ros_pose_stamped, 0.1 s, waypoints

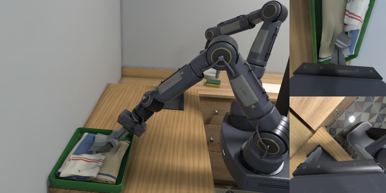R 225 -441 154, 0 0 -100, -81 58 0, 110. L 624 125 64, 62 4 -79, 79 4 62, 3. Base. Camera 418 987 706, 10 -88 -46, -99 -13 2
right_pose: {position: {x: 0.2246, y: -0.4407, z: 0.1543}, orientation: {x: -0.457, y: 0.889, z: 0.000, w: 0.001}}
right_gripper: {position: 0.1100}
left_pose: {position: {x: 0.6242, y: 0.1252, z: 0.0636}, orientation: {x: 0.650, y: 0.687, z: 0.239, w: 0.222}}
left_gripper: {position: 0.0033}
base: {forward: 0.0000, left: 0.0000, turn_left: 0.000}

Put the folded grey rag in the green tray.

right_pose: {position: {x: 0.2252, y: -0.4407, z: 0.1539}, orientation: {x: -0.457, y: 0.889, z: 0.000, w: 0.001}}
left_pose: {position: {x: 0.6226, y: 0.1255, z: 0.0581}, orientation: {x: 0.652, y: 0.691, z: 0.227, w: 0.213}}
left_gripper: {position: 0.0000}
base: {forward: 0.0000, left: -0.0002, turn_left: 0.000}
